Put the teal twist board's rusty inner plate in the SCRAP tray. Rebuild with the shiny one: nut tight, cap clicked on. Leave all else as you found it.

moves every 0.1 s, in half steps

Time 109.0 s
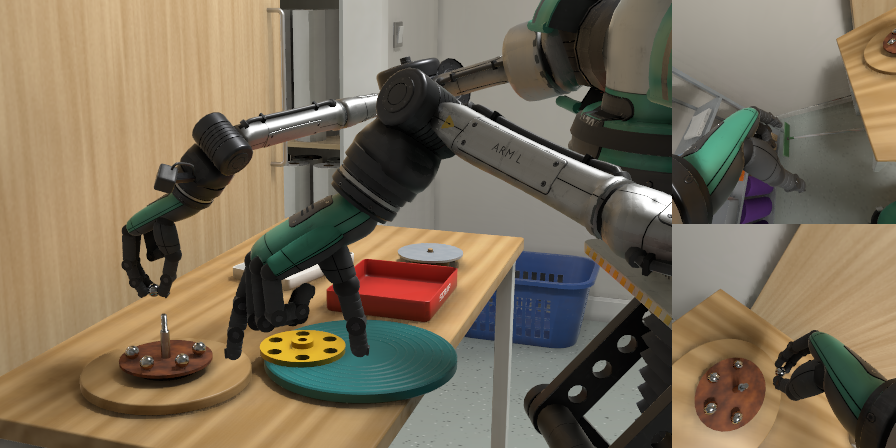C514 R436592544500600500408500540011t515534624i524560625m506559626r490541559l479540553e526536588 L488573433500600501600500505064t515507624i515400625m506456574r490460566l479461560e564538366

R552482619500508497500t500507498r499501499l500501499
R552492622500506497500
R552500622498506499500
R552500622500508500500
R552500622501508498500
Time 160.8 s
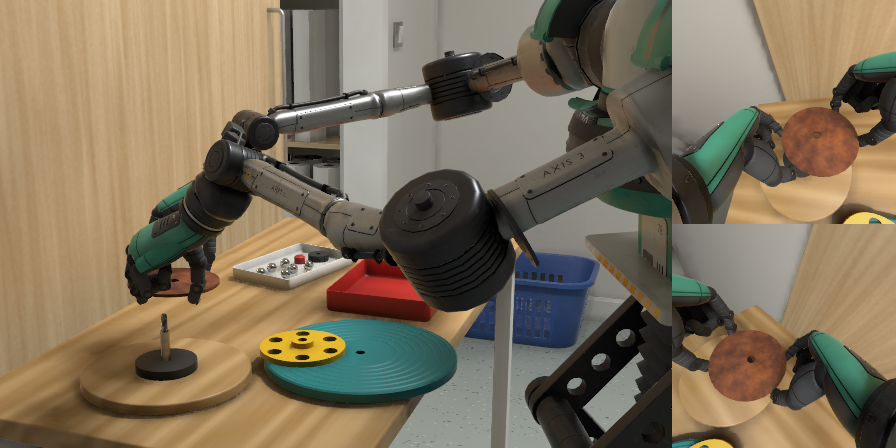C514 R443590557500594465400501501031t512515624i514579625m506544571r490540563l478539557e543536606 L444593530500593536600500500032t513485624i514421625m506456571r490460563l478460557e520551441

B493462460
B492456454
B491452449
B491448445
B490446443
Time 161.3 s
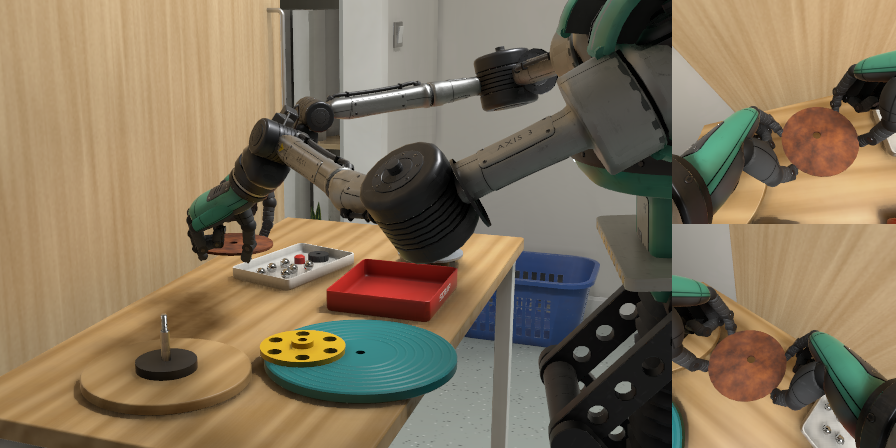C514 R461590606494593465402501518031t512515624i514579625m506544571r490540563l478539557e568536635 L458593579506593535598500483032t513485624i514421625m506456571r490460563l478460557e518551476

B489445442
B489446442
B490447443
B491450447
B492455452
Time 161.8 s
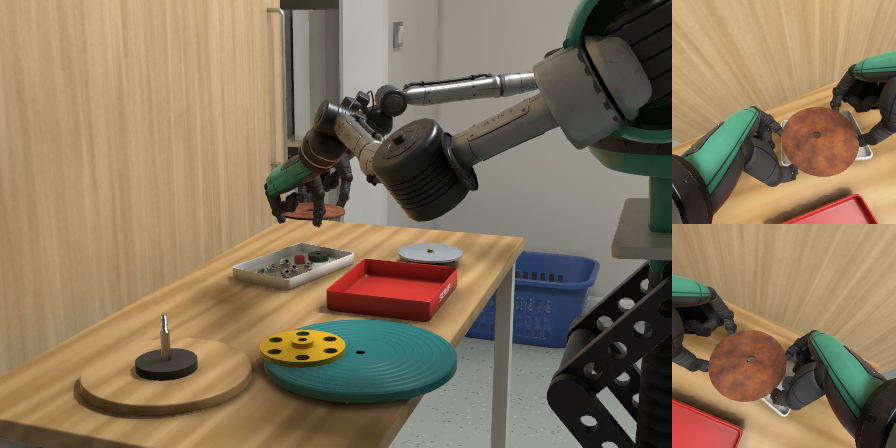C514 R492590656487593467407500537031t512515624i514579625m506544571r490540563l478539557e603536664 L484593630513593533593500464032t513485624i514421625m506456571r490460563l478460557e522551518

B493460458
B495466464
B496474472
B497483481
R495494491 B498490490
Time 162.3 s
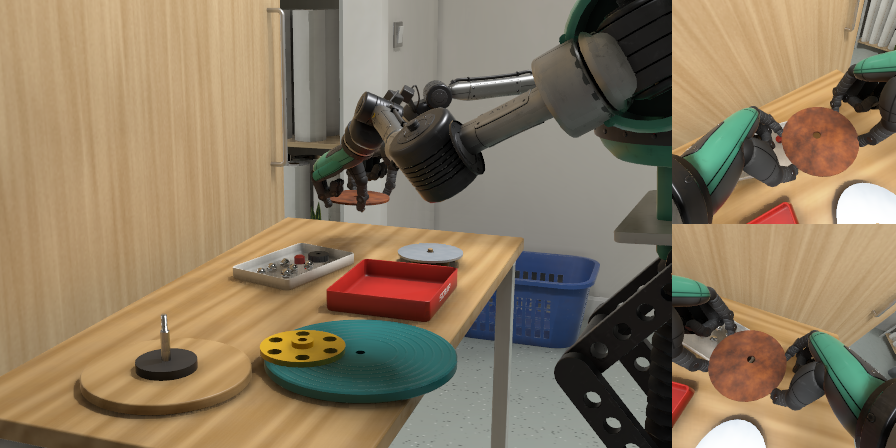C514 R512591680484593468411500546031t512515624i514579625m506544571r490540563l478539557e625536677 L501593654516594532589500454032t513485624i514421625m506456571r490460563l478460557e528551541

hold
hold
hold
hold
L506496505
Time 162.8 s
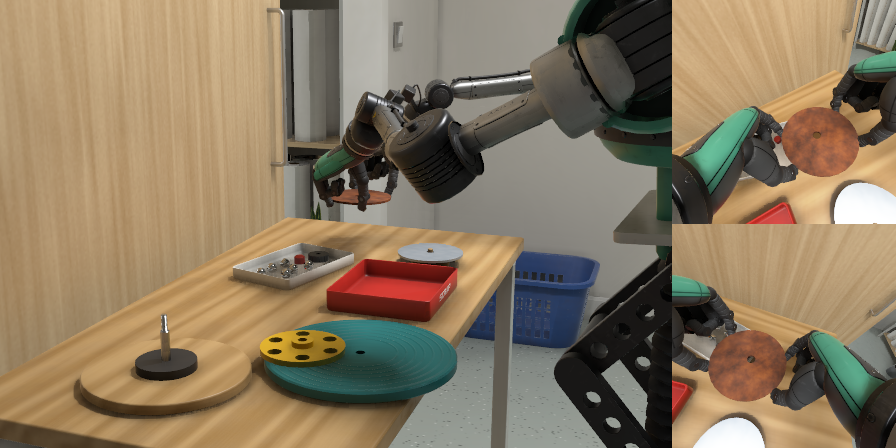C514 R513590680484593468412501547031t512515624i514579625m506544571r490540563l478539557e627536678 L501593654516593532589500454032t513485624i514421625m506456571r490460563l478460557e529551543

hold
hold
hold
R502496473 L508496481
R507496448 L513496456
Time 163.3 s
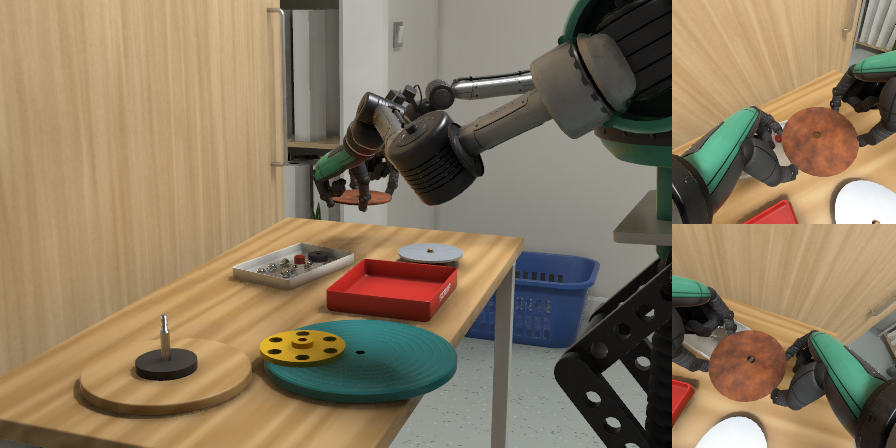C514 R513591677484593468412501547031t512515624i514579625m506544571r490540563l478539557e627536678 L502593652516593532589500454032t513485624i514421625m506456571r490460563l478460557e528552541

R513498419 L518498426
R517496402 L522498409
R519498390 L525500398
R519498390 L524500397e487514398
R519500390 L524502397e490508397
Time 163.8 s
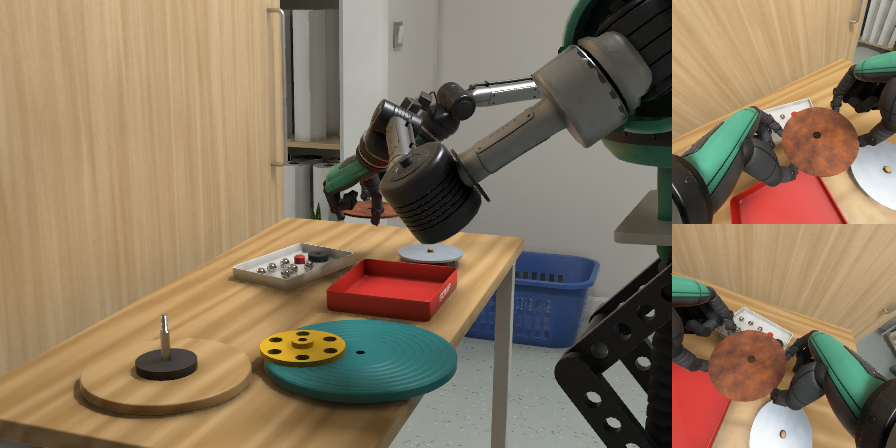C514 R518591654484594469412500547031t512515624i514579625m506544571r490540563l478539557e630537677 L507593628516593532589501454032t513485624i514421625m506456571r490460563l478460557e524558518

R520498392 L525502398e497504398
R520498392 L525502398e504500399
R520500392 L524504400500502500500e510492398
R518518398 L522522406
R516538409 L520538417
